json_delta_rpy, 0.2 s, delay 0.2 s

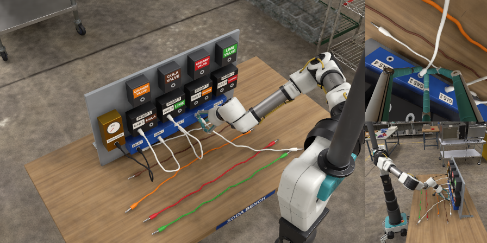R 643 -292 68, 60 -13 -79, 21 98 -1, 11, tips 0 -19 197, 6 5 197, -7 5 198. Base. Camera -215 737 1492, 47 -50 -73, -73 -68 -1

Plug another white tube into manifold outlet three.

{"arm": {"position": {"x": -4.3, "y": -0.3, "z": -0.7}, "rotation": {"roll": -1.9, "pitch": -8.8, "yaw": 0.2}, "grip": 0.00, "thumb": {"thumb_x": 0.0, "thumb_y": 1.2, "thumb_z": -0.1}, "index": {"index_x": -0.3, "index_y": -1.0, "index_z": 0.1}}}
